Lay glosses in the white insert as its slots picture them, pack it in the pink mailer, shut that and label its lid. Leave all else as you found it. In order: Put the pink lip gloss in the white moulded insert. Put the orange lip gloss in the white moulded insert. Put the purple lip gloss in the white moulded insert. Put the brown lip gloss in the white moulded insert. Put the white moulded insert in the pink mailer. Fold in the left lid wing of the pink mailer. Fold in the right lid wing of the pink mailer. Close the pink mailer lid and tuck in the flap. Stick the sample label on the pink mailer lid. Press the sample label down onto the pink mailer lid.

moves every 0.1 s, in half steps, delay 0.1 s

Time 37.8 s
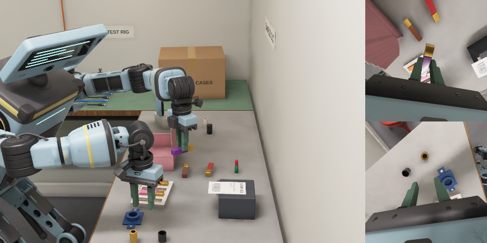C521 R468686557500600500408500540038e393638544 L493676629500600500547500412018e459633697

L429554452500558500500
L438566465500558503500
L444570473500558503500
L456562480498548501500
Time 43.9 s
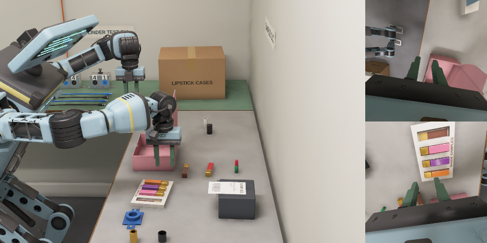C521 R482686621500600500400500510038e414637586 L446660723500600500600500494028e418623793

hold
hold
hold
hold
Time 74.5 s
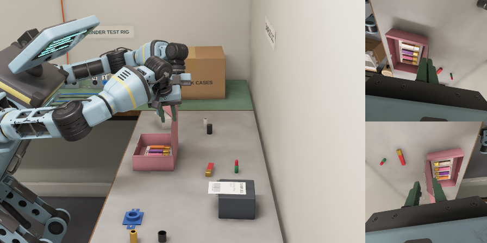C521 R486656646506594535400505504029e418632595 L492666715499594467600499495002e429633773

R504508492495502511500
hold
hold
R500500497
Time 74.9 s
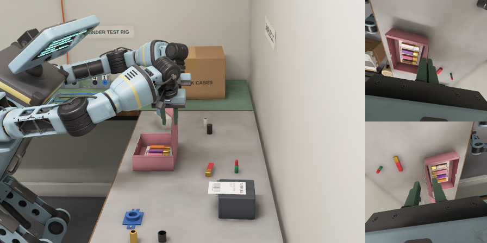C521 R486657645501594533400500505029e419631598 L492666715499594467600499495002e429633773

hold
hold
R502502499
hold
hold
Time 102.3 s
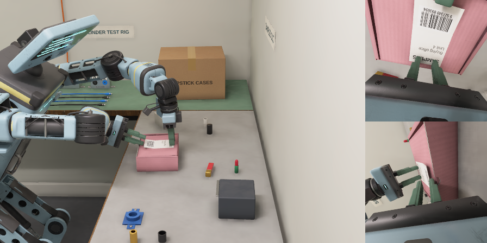C521 R458689684593538499462593500016e424646612 L487692685507600499502501600028e429630739

R478476442501500512500 L499498498
R486466419500500517508 L494492499
R492460405499500520500e456458389 L480488499e498476511
R492460403501500522516e442454384 L467490502
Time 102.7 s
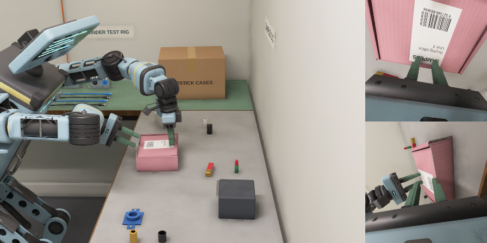C521 R454684670588547499453588501030e418640594 L486691684507600500502500600028e429628741

R500462404501500526500 L468500503
R509466405501502529519 L480512502
R513466405501502529500 L490516500
R515466404500500532521 L494512499
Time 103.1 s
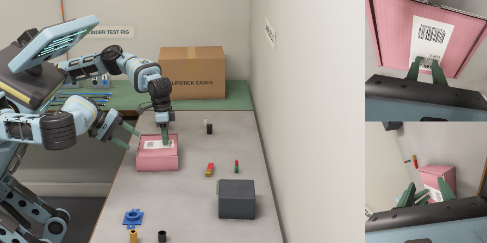C521 R454676649577563499437577501063e403634571 L480692685507600500502500600028e429625744

R515466404500500532500 L494500499
R516466408501500529512e434484449 L490494500
R513472425500500524500 L481488501
R508480445501500519500 L471488501
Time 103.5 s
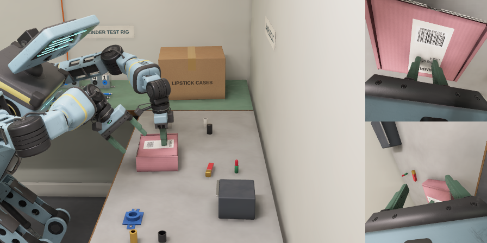C521 R457669629562579499421562502090e389631560 L479691685507600500502500600028e429624746

R505490472500500510500 L472498503
L478510501
L486516500
L493514500
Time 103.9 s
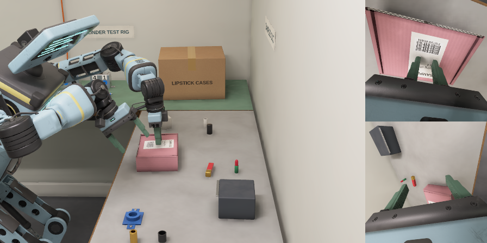C521 R458667624556583500417556502090e388631559 L473692685507600499502500600028e428622749

R499500498 L496504501
L493496500
L483490500
L476486500e493478507
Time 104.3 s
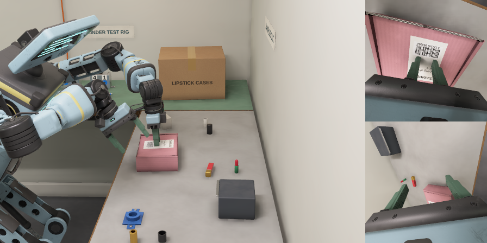C521 R458667624556583499417556502090e387631559 L472692685507600500502500600028e428621750

L473494500
R500500500 L474508501
L484514502
L491516501
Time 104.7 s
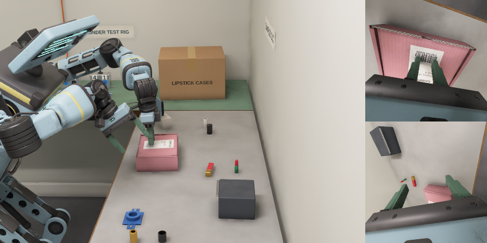C521 R458667624556583499418557502090e387631559 L466692685507600500502500600028e427619751

hold
hold
L498508501501500502500
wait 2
L498496501
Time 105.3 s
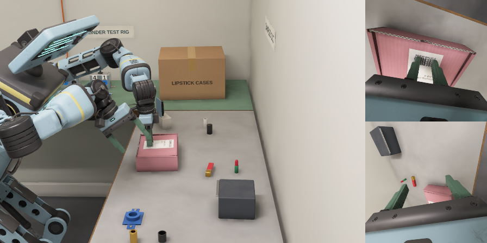C521 R458667624556583499418556502090e387631559 L466693685507600499502501600028e427619752

L498484501501500502503
L499460506
L497444517500500500512
L495438541e483462539
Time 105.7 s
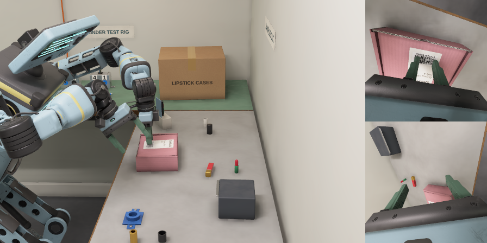C521 R458667624556583499417556502090e387631559 L465687686507600500502500600038e426616754

L492442562500500500515e479458557
L491446577
L489446584500500500515
L487448588e479498588
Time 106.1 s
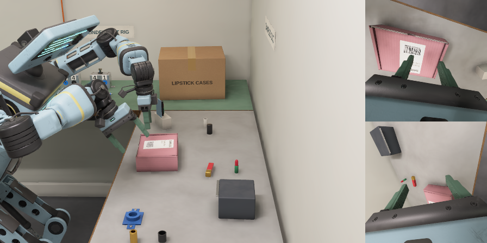C521 R458667624557583499418557502090e387631559 L463675700507600499502500600065e421609769

L488448587501500502514e481514587
L489452584e484524580
L490454576500500500505
L493466559
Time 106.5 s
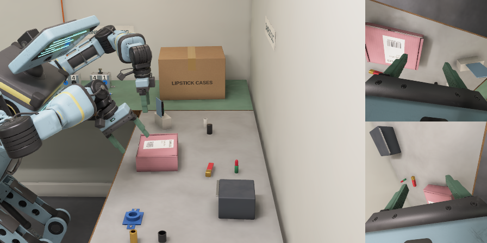C521 R458667624557582499418557502090e387631559 L460664718507600499502501600090e417612786

L495478538
L497490517
hold
hold
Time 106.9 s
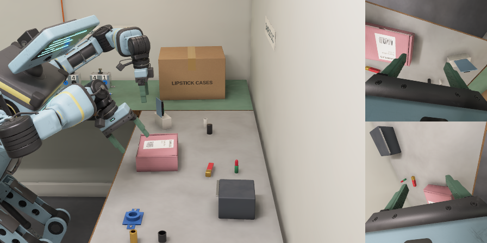C521 R458667624556583499417556502090e387631559 L459659725507600499502501600090e414611790

hold
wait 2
L502500499
hold
hold
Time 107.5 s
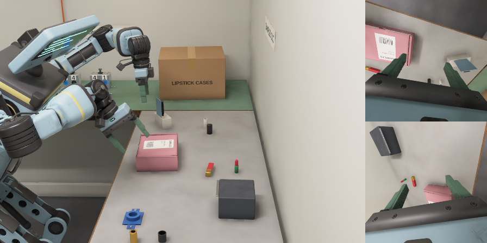C521 R458667624556583499417556502090e387631559 L460659725507600500502500600090e414611790

hold
hold
hold
hold
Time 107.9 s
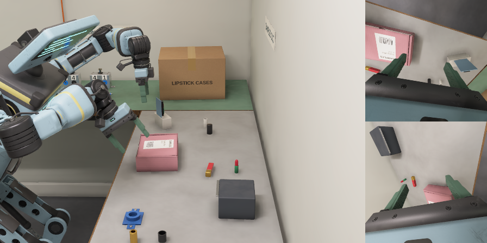C521 R458667624556583499417556502090e387631559 L460659725507600500502500600090e415611790

hold
hold
hold
hold
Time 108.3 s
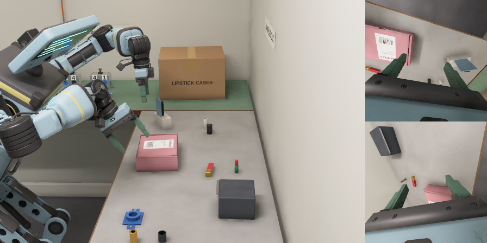C521 R458667624556583499417556502090e387631559 L460660725507600500502500600090e415611790

done
